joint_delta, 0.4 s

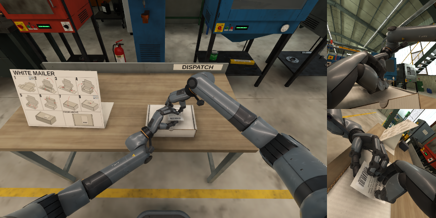R joints 41 31 -39 84 73 -69 -42, 600 -61 892, 0 0 -100, 18 98 0, 26, tips 17 26 123, 25 68 124, 6 68 125, -15 69 121. L joints 11 25 -52 87 26 30 34, 535 -55 916, 34 -90 -28, -62 1 -79, 25, tips 18 -26 124, 25 -68 125, 6 -68 125, -14 -68 121. Torso joints 714. Base. Head 0 50. Camera 127 0 1465, 64 0 -77, 0 -100 0

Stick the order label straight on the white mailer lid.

R497499499499499503499501t500500500i500500500m500500500r500500500 L486502504519497498496501t498500499i500500500m500499500r500501500 B500500500
